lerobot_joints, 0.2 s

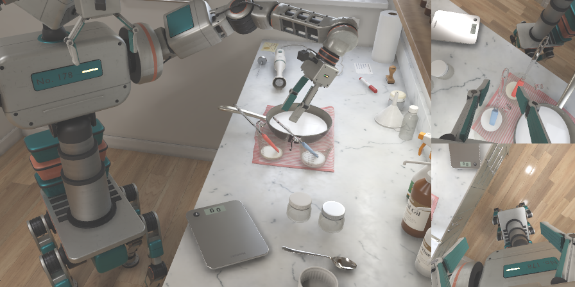R joints 142 -1 -83 75 -91 133 -143, 337 63 415, 0 0 -100, 0 -100 0, 144. L joints -48 132 27 47 -75 133 8, 543 546 209, -16 -47 -87, -95 33 0, 60. Torso joints 273. Camera 1398 -251 859, -71 43 -56, 53 85 0
{"right_j1.pos": 142.0, "right_j2.pos": -0.8, "right_j3.pos": -83.5, "right_j4.pos": 74.8, "right_j5.pos": -90.7, "right_j6.pos": 132.9, "right_j7.pos": -143.5, "right_grip.pos": 100, "left_j1.pos": -47.5, "left_j2.pos": 131.9, "left_j3.pos": 27.3, "left_j4.pos": 46.8, "left_j5.pos": -74.9, "left_j6.pos": 132.5, "left_j7.pos": 8.4, "left_grip.pos": 41, "t1.pos": 273.4}

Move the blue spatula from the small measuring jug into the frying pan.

{"right_j1.pos": 142.0, "right_j2.pos": -0.7, "right_j3.pos": -83.5, "right_j4.pos": 74.9, "right_j5.pos": -90.7, "right_j6.pos": 132.8, "right_j7.pos": -143.5, "right_grip.pos": 100, "left_j1.pos": -46.4, "left_j2.pos": 127.6, "left_j3.pos": 29.9, "left_j4.pos": 57.3, "left_j5.pos": -72.0, "left_j6.pos": 121.7, "left_j7.pos": 19.6, "left_grip.pos": 41, "t1.pos": 273.5}
